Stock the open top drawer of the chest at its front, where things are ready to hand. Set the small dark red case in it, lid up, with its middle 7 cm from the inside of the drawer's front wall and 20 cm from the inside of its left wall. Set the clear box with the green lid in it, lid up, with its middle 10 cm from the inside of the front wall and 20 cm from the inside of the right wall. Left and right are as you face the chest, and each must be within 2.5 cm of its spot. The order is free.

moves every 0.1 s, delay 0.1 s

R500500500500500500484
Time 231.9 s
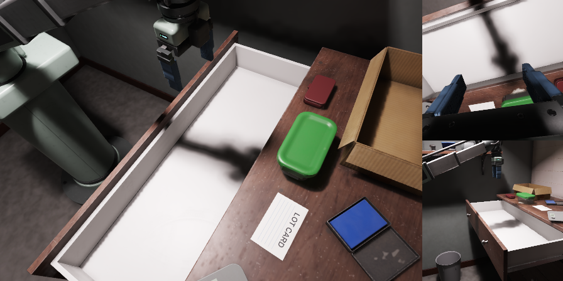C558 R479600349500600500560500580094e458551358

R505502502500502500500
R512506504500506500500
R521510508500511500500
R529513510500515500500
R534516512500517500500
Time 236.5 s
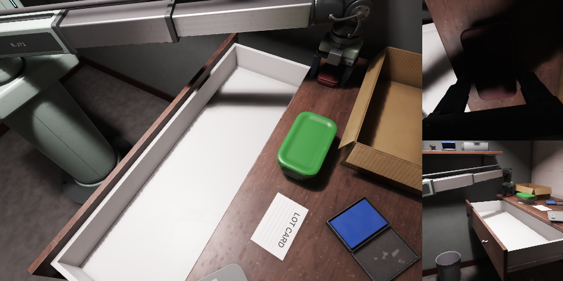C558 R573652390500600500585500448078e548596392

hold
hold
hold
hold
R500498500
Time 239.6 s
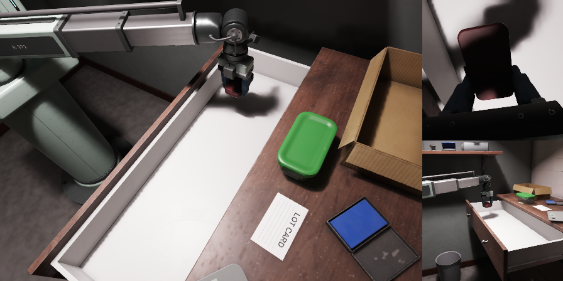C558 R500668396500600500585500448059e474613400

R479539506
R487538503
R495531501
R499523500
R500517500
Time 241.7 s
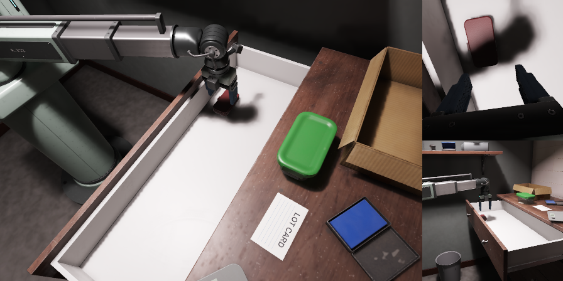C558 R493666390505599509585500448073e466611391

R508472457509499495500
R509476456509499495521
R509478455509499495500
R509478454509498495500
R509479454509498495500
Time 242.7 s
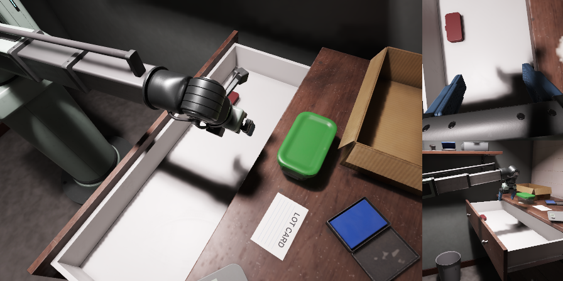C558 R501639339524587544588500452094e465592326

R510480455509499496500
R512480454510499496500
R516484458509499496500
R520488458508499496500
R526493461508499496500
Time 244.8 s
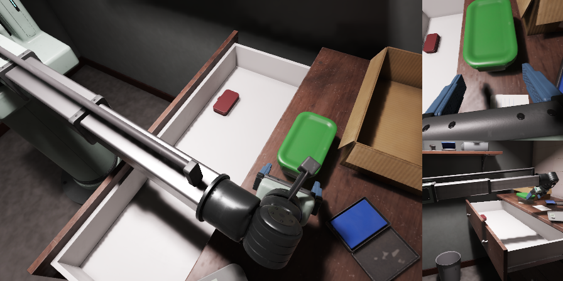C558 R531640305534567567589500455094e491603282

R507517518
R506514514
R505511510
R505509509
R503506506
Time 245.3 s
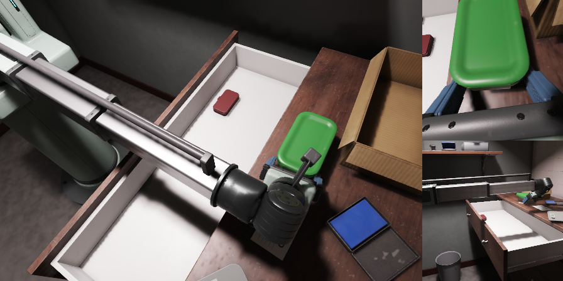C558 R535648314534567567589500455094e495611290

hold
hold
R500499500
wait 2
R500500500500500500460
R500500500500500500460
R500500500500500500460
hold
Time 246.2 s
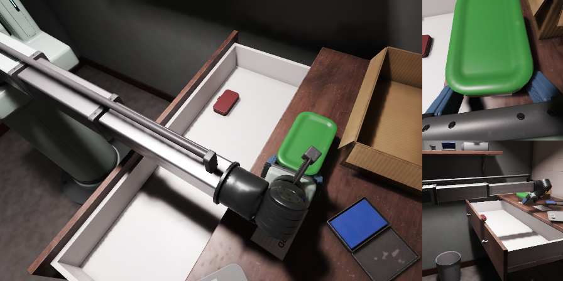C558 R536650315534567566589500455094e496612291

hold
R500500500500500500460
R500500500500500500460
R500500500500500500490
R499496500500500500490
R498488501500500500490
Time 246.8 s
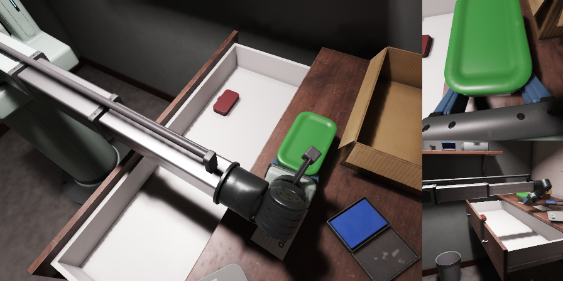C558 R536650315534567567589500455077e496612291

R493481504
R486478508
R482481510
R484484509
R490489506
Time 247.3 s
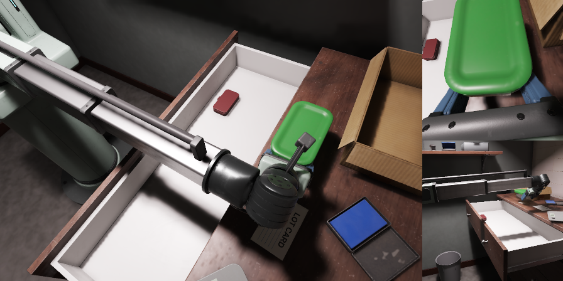C558 R531641318534567566589500455077e491604294

hold
hold
R500500500
hold
R494500498
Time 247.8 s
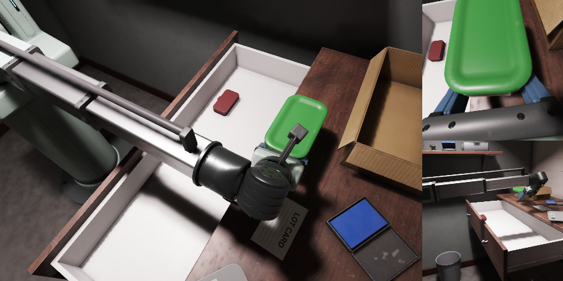C558 R528638320533567566589500455077e488602296

R483500494
R469500490
R457500487
R450500485
R448499484
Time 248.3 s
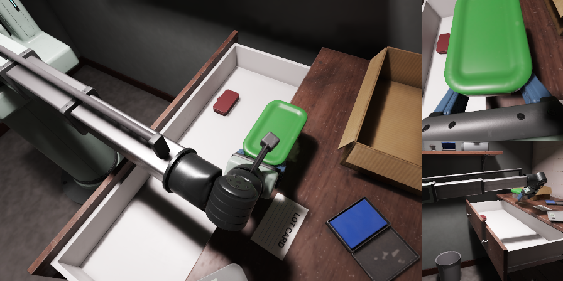C558 R514639316534567566589500455077e477602293

R448500483
R448501483
R449503483
R448506482
R451511483
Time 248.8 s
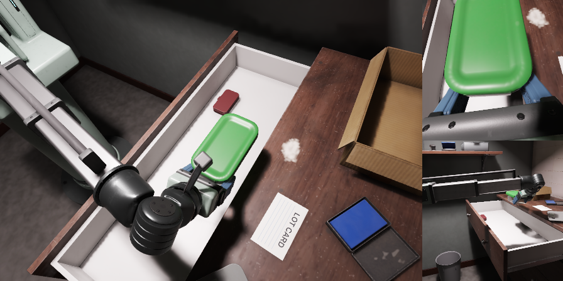C558 R486639308534567566589500455077e450602287

R451516482
R454521481
R456524481
R457528481
R460532482
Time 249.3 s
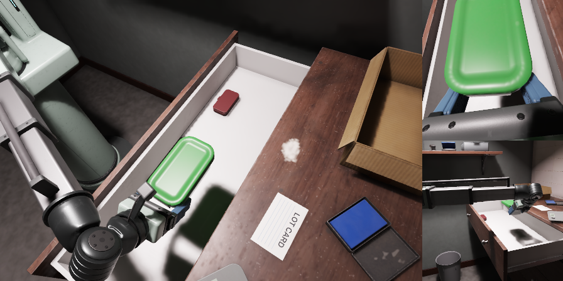C558 R458652298534567567589500455077e422614279

R462534481
R464534482
R463535481
R465535483
R471537486
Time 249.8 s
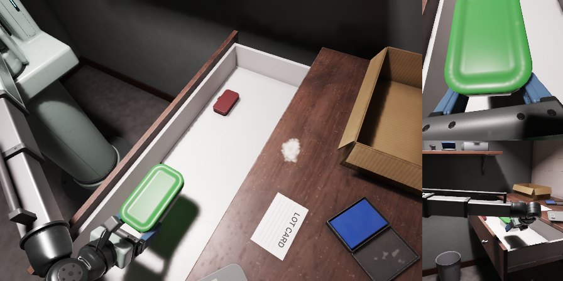C558 R440668290534567566589500455077e408627273

R482537491
R491535495
R497527498
R499521500
R500516500
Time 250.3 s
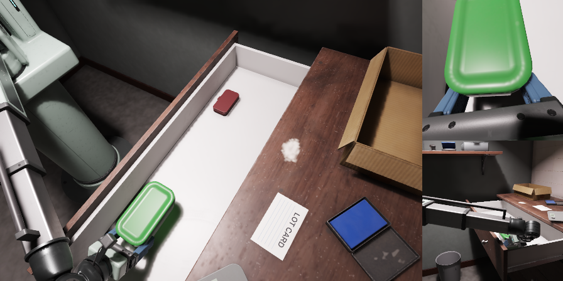C558 R432687287534567566589500455077e399645270

R500511500500500500517
hold
hold
hold
hold
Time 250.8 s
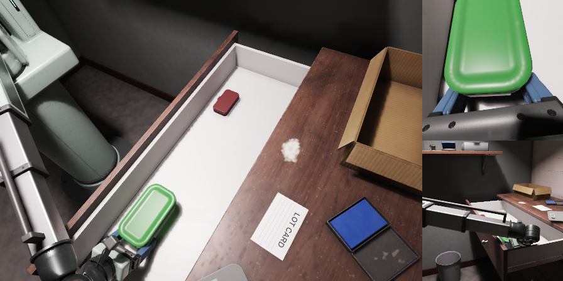C558 R432690287534567567589500455083e400647269

hold
hold
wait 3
R498495494496500502500
R495490487492500503500
R491484481488500505500
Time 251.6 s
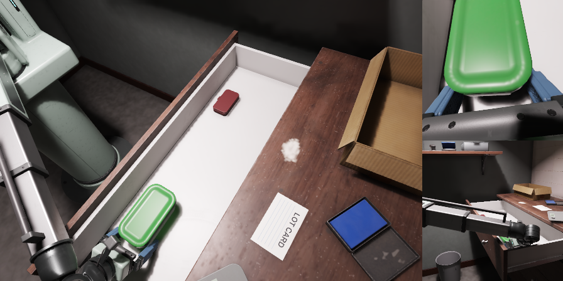C558 R432688285532570564589500455094e399643269

R490479479487499506500
R491467481488499506500
R494459486491500504500
R496454492494500503500
R498453495496500502500
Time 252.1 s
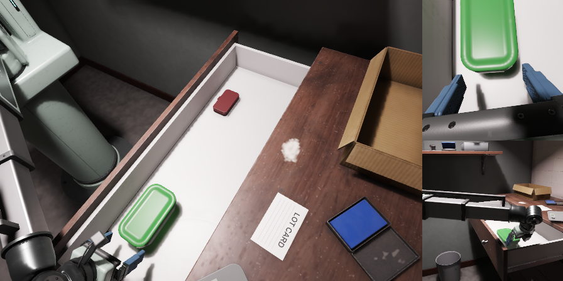C558 R427674277525583550589500455094e399625269

R499461497498500501500
R499472498499500501500
R499485499
hold
hold
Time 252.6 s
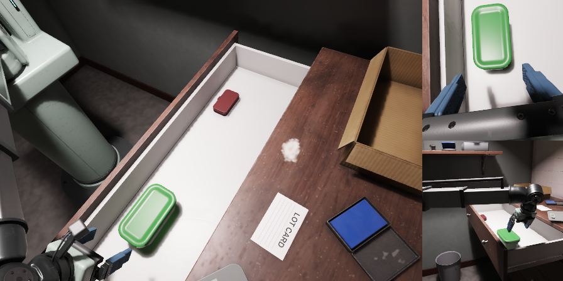C558 R426656275523586546589500455094e400608269

hold
hold
hold
hold
hold
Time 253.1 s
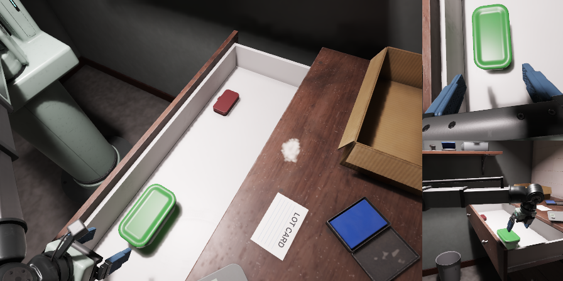C558 R426656275523586546589500455094e400608269

hold
hold
hold
hold
hold
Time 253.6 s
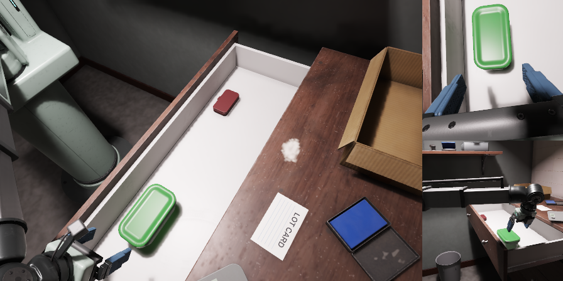C558 R426656275523586546589500455094e400608269

done
